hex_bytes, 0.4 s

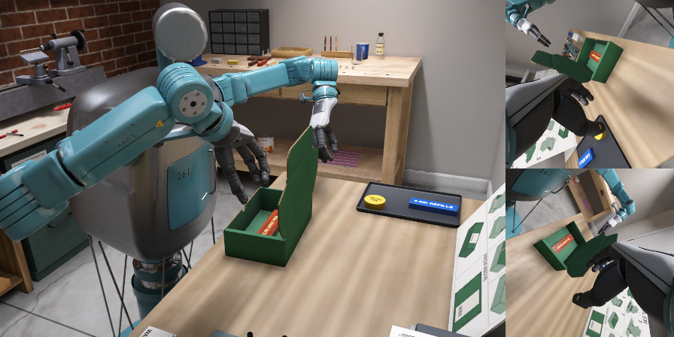R -16 342 707, 32 94 -13, 36 0 93, 62, tips 15 8 124, 21 85 125, 5 85 125. L 186 441 1096, 34 93 -16, 46 -1 89, 50, tips 15 -14 124, 21 -79 126, 4 -79 125. Base. Camera 563, -2 40 92, 100 4 0

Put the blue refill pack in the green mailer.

8008008008008008005AF80080080080080080080080080030E86FA7E8287F77E979F800800800800800800800800800800800800
